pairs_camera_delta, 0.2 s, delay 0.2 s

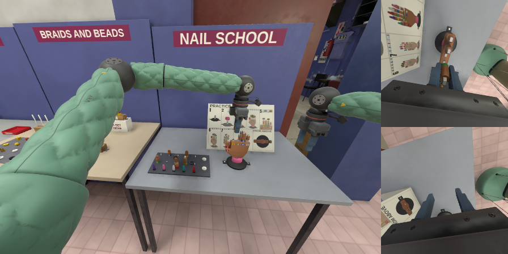R 513 78 615, 0 90 44, -11 44 -89, 53. L 230 11 680, 0 90 44, -9 43 -90, 18. Camera 521, 0 -90 -44

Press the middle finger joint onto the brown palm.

R: position x=+0 y=+0 z=+0 rotation rx=+0.0 ry=+0.0 rz=-0.1 | L: position x=+17 y=+2 z=-1 rotation rx=+0.2 ry=+0.1 rz=-0.3 grip=-18
